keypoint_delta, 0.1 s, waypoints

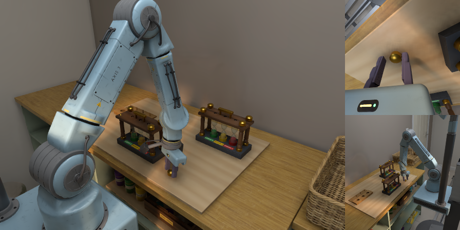R -20 577 729, -11 99 -6, -48 0 87, 38. Base. Camera 614, 0 45 89, 100 1 0

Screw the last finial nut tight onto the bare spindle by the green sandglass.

R502507498479500534516500467 B500500500
